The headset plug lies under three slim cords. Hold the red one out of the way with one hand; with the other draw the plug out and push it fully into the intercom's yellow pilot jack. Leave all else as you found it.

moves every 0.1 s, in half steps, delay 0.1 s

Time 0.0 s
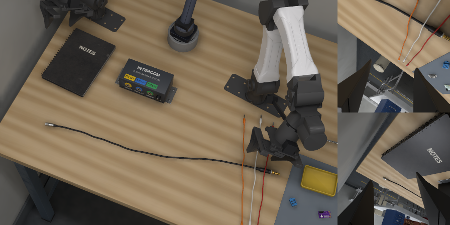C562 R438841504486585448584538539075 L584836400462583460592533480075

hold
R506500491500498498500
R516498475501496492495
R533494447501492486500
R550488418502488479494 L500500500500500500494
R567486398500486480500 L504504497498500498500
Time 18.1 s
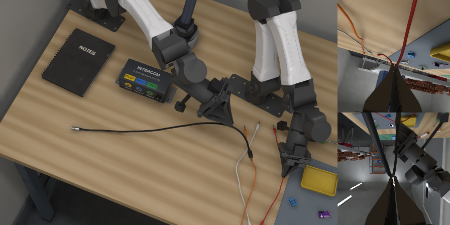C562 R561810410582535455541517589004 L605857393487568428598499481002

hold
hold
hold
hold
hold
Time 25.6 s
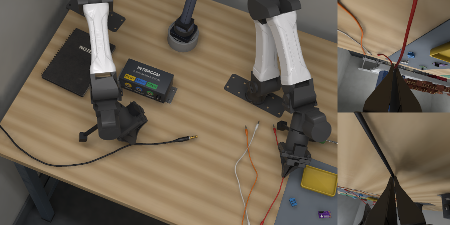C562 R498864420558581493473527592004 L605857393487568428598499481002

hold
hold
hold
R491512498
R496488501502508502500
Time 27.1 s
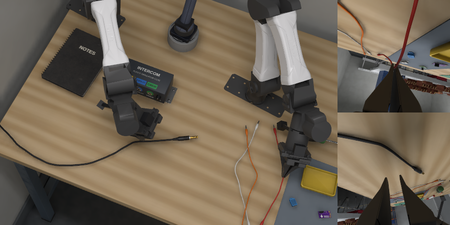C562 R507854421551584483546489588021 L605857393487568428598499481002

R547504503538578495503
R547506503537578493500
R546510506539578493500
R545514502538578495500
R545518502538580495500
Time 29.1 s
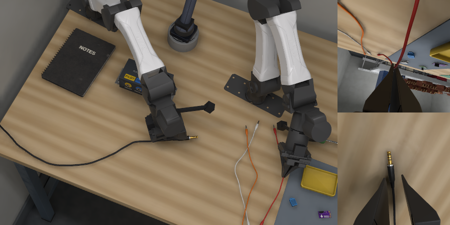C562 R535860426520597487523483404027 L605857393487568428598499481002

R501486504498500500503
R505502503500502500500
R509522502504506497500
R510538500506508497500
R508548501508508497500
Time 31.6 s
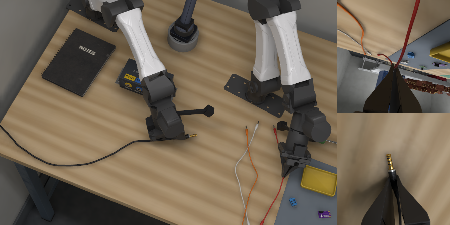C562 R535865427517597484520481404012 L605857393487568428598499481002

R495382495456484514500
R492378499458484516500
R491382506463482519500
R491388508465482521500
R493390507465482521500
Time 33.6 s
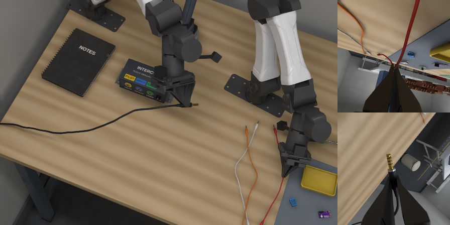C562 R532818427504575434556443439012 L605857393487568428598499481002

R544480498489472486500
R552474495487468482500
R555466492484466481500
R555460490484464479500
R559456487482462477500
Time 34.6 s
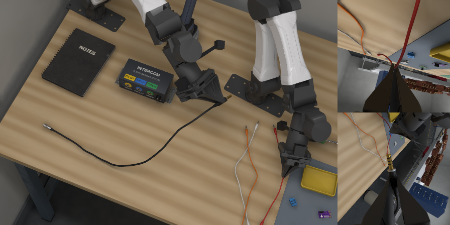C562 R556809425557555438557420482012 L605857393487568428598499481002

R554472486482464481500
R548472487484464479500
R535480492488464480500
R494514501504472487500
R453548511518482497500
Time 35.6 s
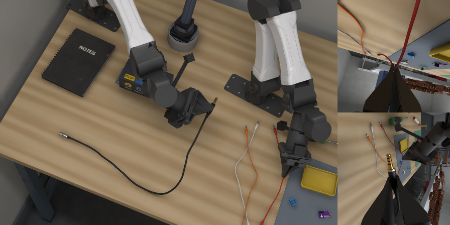C562 R549826429580555475552416483012 L605857393487568428598499481002

R399526549521488504500
R396524552517488503500
R396526552513490504500
R395528548511492502500
R395530540506494501500
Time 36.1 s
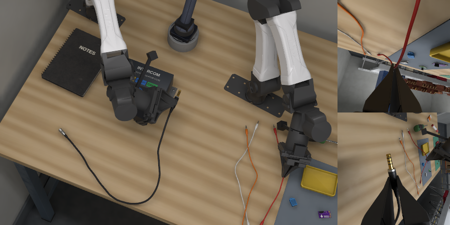C562 R524836439578562491559423475012 L605857393487568428598499481002

R396534531
R396536529498500498500
R397536527496500499500
R401536526
R417538525495500497500
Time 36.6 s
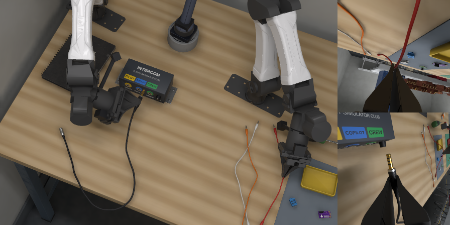C562 R499849445576564493561425475012 L605857393487568428598499481002

R440546525
R464550527
R480544522
R491532516
hold
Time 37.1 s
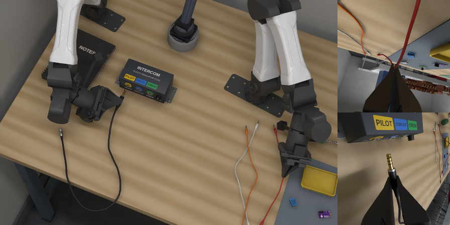C562 R488858451576564492561424477012 L605857393487568428598499481002

hold
hold
R505500505499500496500
R510494510497502496500
R508492513
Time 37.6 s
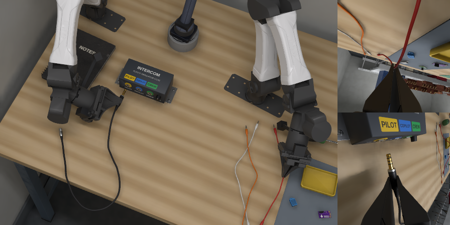C562 R488859452577564492561424476012 L605857393487568428598499481002

R508488513
R508488509
R508488509
hold
R507490503
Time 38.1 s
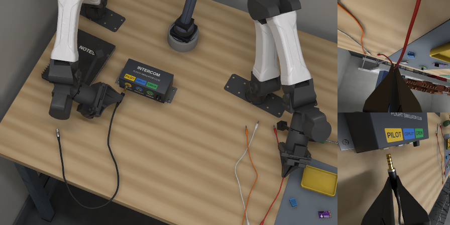C562 R489860455577564491560424476012 L605857393487568428598499481002

hold
hold
hold
hold
hold
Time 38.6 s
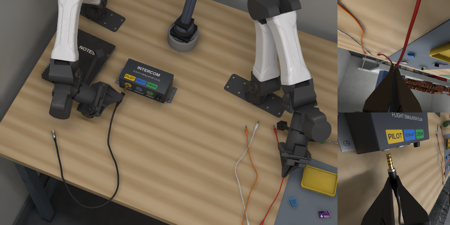C562 R489860455577564491560424476012 L605857393487568428598499481002

hold
R508492501
R511494502
R509494502
hold
hold
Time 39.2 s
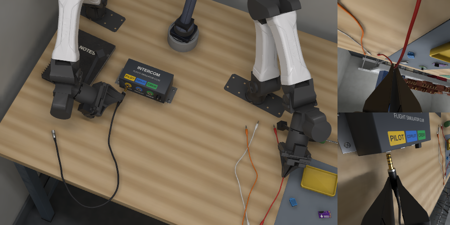C562 R489861456577564491560424476012 L605857393487568428598499481002

R506488499496500499500
R506488501
R508490509498500498500
R511490514502500498500
R511490516502498498500
R514490522504498497500
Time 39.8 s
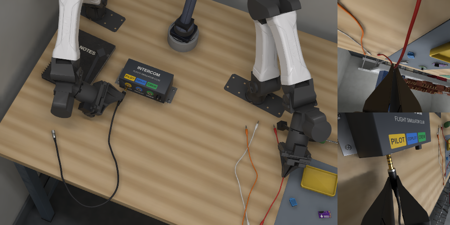C562 R490861457577564491560424476012 L605857393487568428598499481002

R515490528506498497500
R516490532509498496500
hold
hold
hold
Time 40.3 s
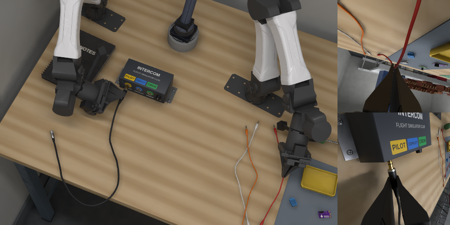C562 R491861458577564492561424476012 L605857393487568428598499481002

R514488522
hold
hold
hold
R521492545517498495500
R529494568529498493500
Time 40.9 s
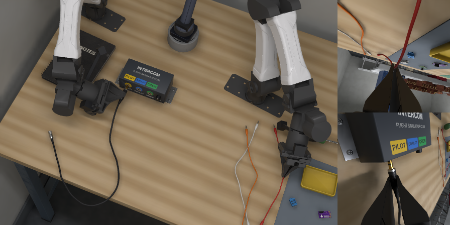C562 R491861458577564492561424476012 L605857393487568428598499481002

R539490592541494490500
R545482612552492486500
R554474639568492483500
R561466664584490480500
R568456683598490478500
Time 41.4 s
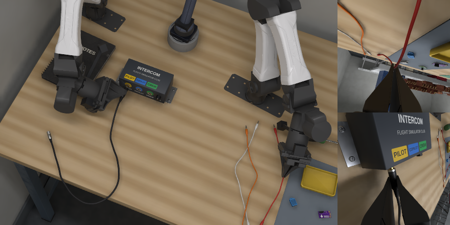C562 R492861462577563493560424475012 L605857393487568428598499481002

R573448696607490476500
R570444692607490476500
R569446687607490476500
R559454668596490478500
R551462643584492482500
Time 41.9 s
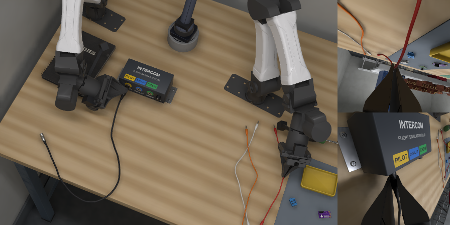C562 R493861464577563493560424474012 L605857393487568428598499481002

R543472620570492485500
R532480596557494488500
R522490573545494490500
R511494547530496495500
R502500522516498499500
R494504499502500502500
R493504495500500502500
hold
hold
R500500500500500500500
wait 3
R500500500
hold
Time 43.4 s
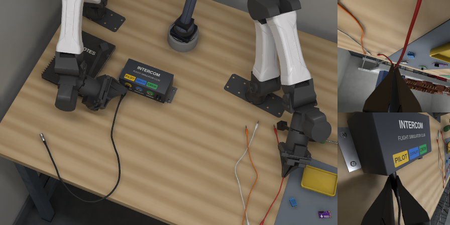C562 R492861462577563491560424475012 L605857393487568428598499481002

hold
hold
R500500500500500500519
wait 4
R492494501
R480484502
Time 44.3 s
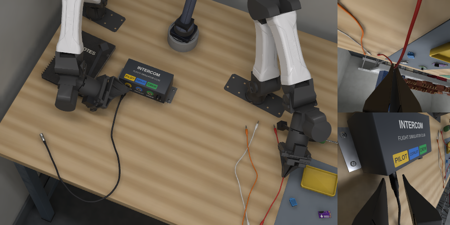C562 R492861462577563491560424475031 L605857393487568428598499481002

R467466498496504503500
R457444490491510508500
R458428483484516515500 L489504498502502500500
R465422478480520522503 L475516498512502500500
R473422476480522524500 L460528495518504499500
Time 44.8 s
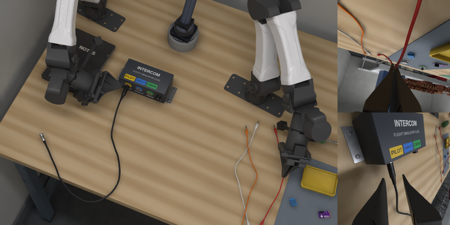C562 R485854461574566485561425474031 L604857393486568428598499481002

R476426478480522522500 L451532489518508497500
R478438480483520519500 L456536492515508495500
R483450483484516515500 L468544502513506495515
R487464486490512510500 L483538505510502498500
R490476490 L493524505
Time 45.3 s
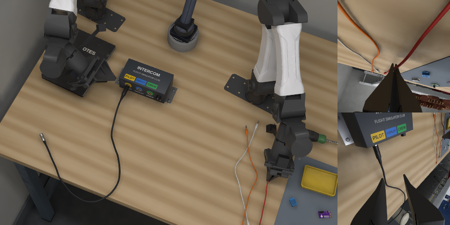C562 R481840458560573467568432472034 L595866393484578439597501476007

L497514505
L497510507502500500503
L499496504502498500500
L500474500500492498516
R495488493494502503500 L491458494498488498500
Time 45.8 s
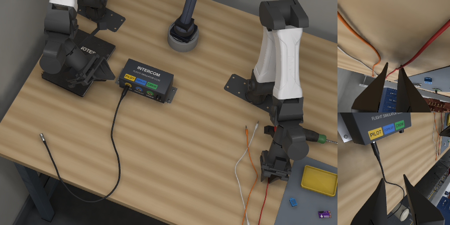C562 R480838458558573465568433472034 L594868393484579440597501476020

L479448484493486497522
L463462476493488497500
L448482471496494499512
L444496472498498500500
L453500476
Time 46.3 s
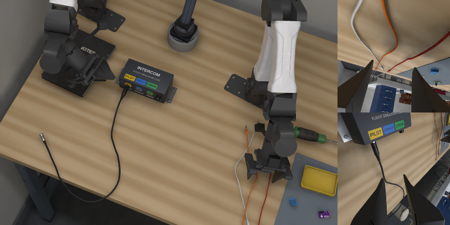C562 R480838457558573465568433472034 L587862391490578439599500484070

L468498483
L483494487
hold
hold
L496496489
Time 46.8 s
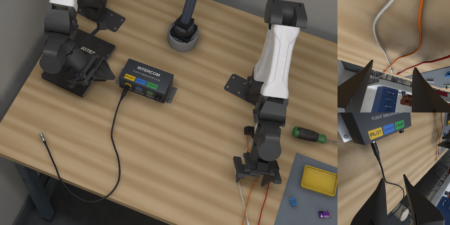C562 R480838457558573465568433472034 L581863389490579439599500484070

L497510494498502500500
L498524500500504500500
L499532504
L498536509502504502500
L500532510
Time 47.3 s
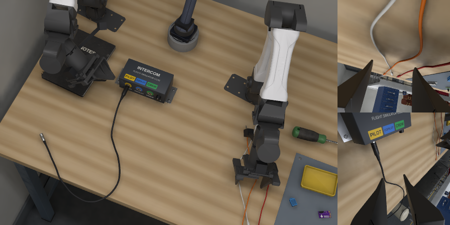C562 R480838457558573465568433472034 L581866389489578439599500483070

L498526511504502499500
L499518508
L503518508504500499497
hold
hold
L499516508504502499497
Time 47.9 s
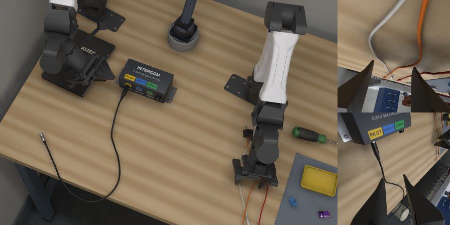C562 R480838457558573465568433472034 L581868390489579439598500482067

hold
L501518508504500499497
hold
L501516508504500501497
hold
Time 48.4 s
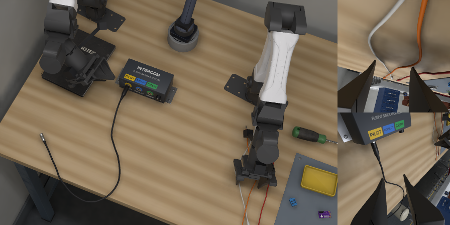C562 R480838457558573465568433472034 L580868390489579439598500482060

L499516508504502501497
L499516508504500499500
L499516508504500499497
hold
L501516508
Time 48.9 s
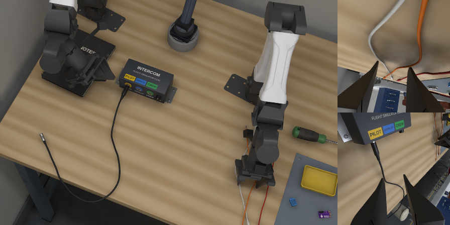C562 R480838457558573465568433472034 L580868390489579439598500482051

L501516508504500501497
hold
L499516508504500499497
hold
L501516508504500501497
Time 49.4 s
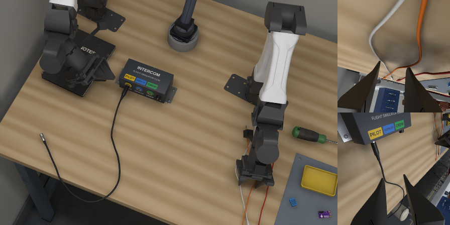C562 R480838457558573465568433472034 L580868389489579439598500482045

hold
L499516508504502501497
hold
L498516509504500501497
hold
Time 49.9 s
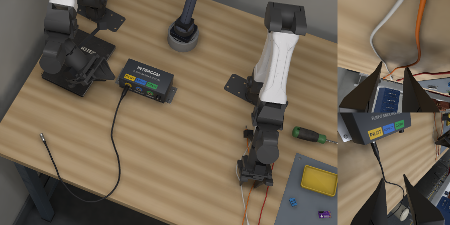C562 R480838457558573465568433472034 L581868389489579439598500482039

L500516510504500501497
hold
L498514509504502501497
hold
L498514509504502501497
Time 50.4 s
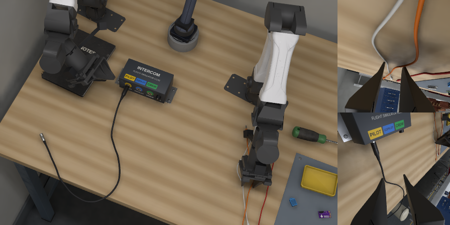C562 R480838457558573465568433472034 L581868389489579439598500482030

hold
L498514509504502501497
hold
L498514509504500501497
hold
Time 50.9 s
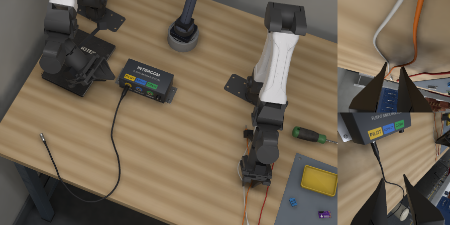C562 R480838457558573465568433472034 L581868389489579439598500482024

L499514508504500501497
hold
L498514509504502501497
hold
L498514509504502501497
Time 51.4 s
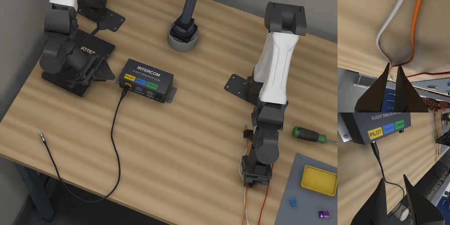C562 R480838457558573465568433472034 L581868389489579439598500482015

hold
L498514509504502501497
hold
L498514509504502501497
hold
